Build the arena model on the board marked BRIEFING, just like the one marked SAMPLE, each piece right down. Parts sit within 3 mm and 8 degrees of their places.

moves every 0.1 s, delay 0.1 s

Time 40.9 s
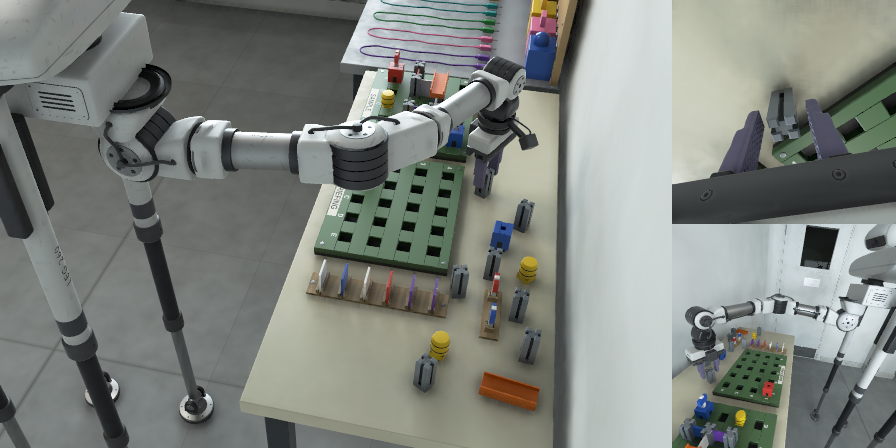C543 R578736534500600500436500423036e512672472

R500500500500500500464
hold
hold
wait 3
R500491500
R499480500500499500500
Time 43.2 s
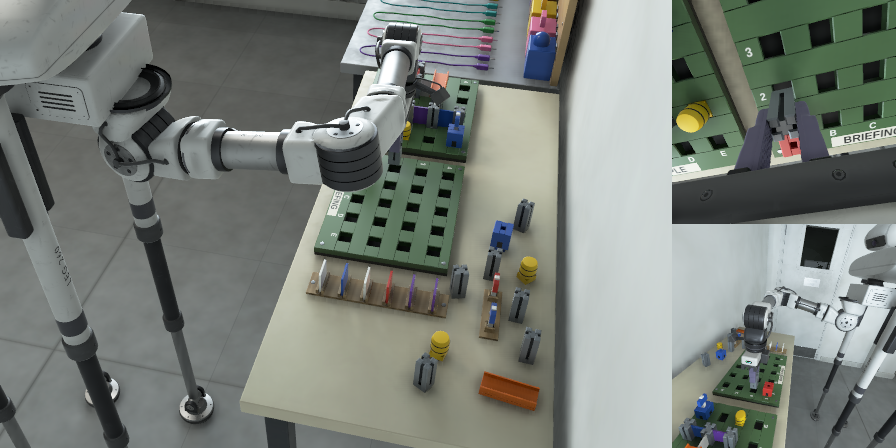C543 R533728549500600500478500402023e508664462

hold
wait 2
R501503500
R502506500
R501508500
R500508500
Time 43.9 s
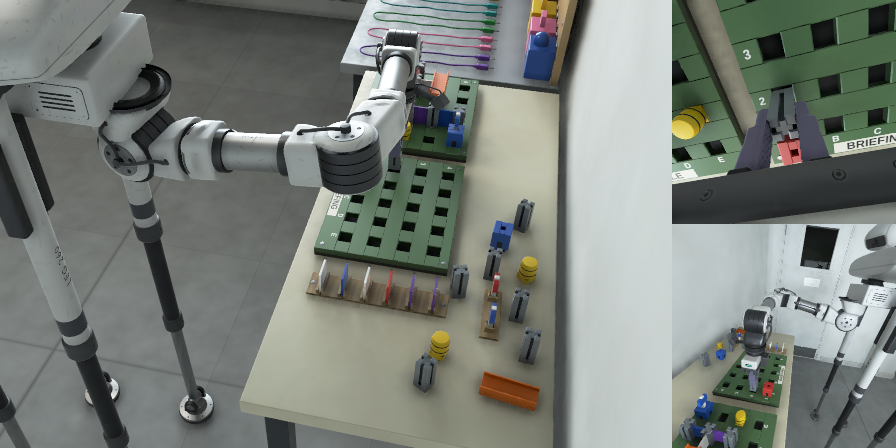C543 R534730549500600500478500402023e509665462

R500507500
R500507500
R500506500
R500504500
hold
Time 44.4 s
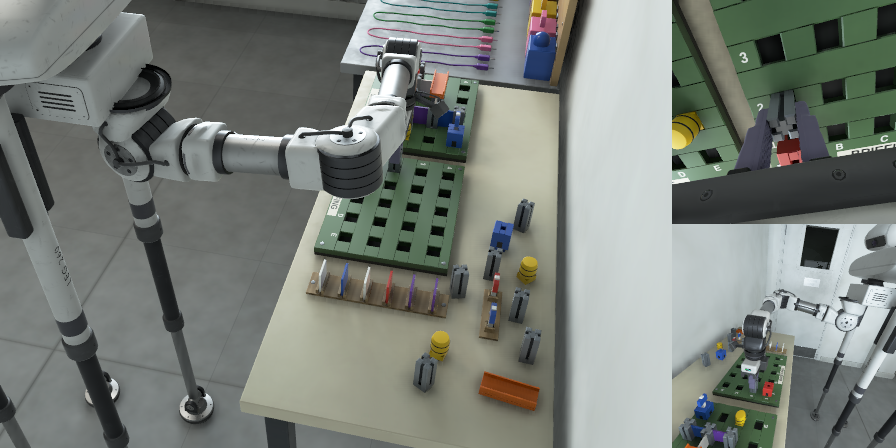C543 R533734549500600500478500402023e509667462

hold
R500501500500500500512
hold
hold
hold
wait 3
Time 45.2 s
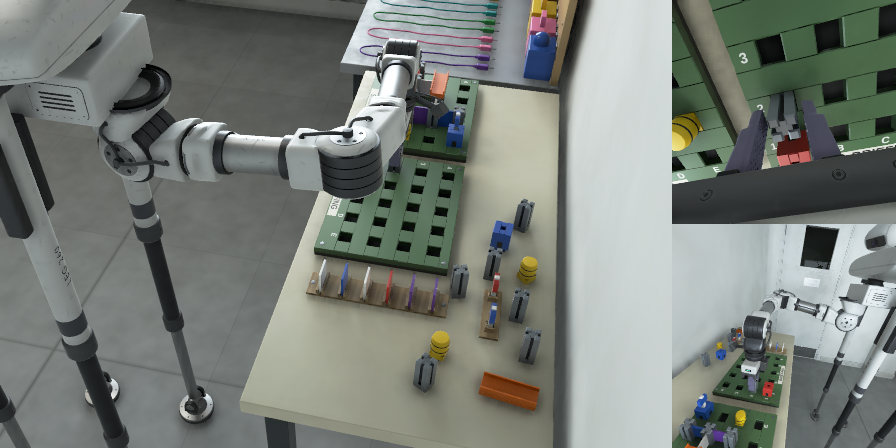C543 R533734549500600500478500402035e509667462

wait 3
R500494500
R500484500
R505477497500501500500
R513475491500503500500
R524478483500504501507
